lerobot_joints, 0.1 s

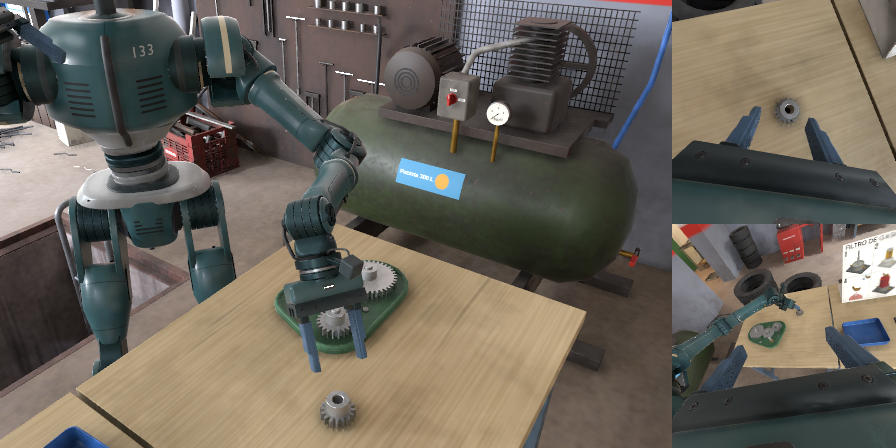R joints 76 42 -24 133 -89 87 37, 357 -84 469, 47 72 -50, 79 -60 -11, 110. L joints 54 37 -50 76 -140 70 37, 647 299 90, 52 7 -85, 14 -99 1, 62. Torso joints 430. Base. Camera 1238 142 671, -84 22 -50, 25 97 0
{"right_j1.pos": 76.4, "right_j2.pos": 42.1, "right_j3.pos": -23.7, "right_j4.pos": 132.9, "right_j5.pos": -88.7, "right_j6.pos": 86.9, "right_j7.pos": 36.8, "right_grip.pos": 100, "left_j1.pos": 53.6, "left_j2.pos": 37.3, "left_j3.pos": -50.4, "left_j4.pos": 76.0, "left_j5.pos": -139.5, "left_j6.pos": 70.4, "left_j7.pos": 37.3, "left_grip.pos": 57, "t1.pos": 430.1, "forward.pos": 0.0, "left.pos": 0.0, "turn_left.pos": 0.0}

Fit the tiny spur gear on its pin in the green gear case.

{"right_j1.pos": 76.4, "right_j2.pos": 42.1, "right_j3.pos": -23.7, "right_j4.pos": 132.9, "right_j5.pos": -88.7, "right_j6.pos": 86.9, "right_j7.pos": 36.8, "right_grip.pos": 100, "left_j1.pos": 55.7, "left_j2.pos": 33.5, "left_j3.pos": -51.1, "left_j4.pos": 68.2, "left_j5.pos": -138.9, "left_j6.pos": 66.6, "left_j7.pos": 32.5, "left_grip.pos": 57, "t1.pos": 430.1, "forward.pos": 0.2, "left.pos": 0.1, "turn_left.pos": 0.0}
